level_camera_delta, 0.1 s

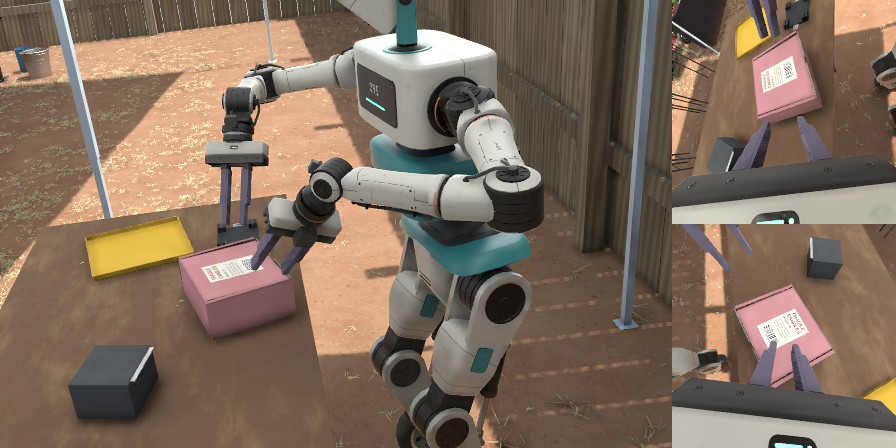R -280 669 1490, -10 85 -52, -98 0 19, 28. L -185 670 1273, -52 76 38, 85 42 33, 50. Base. Camera 1633, -4 42 90, 100 9 0

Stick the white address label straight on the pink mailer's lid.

R480480545500500500522 L500500500 B500500500
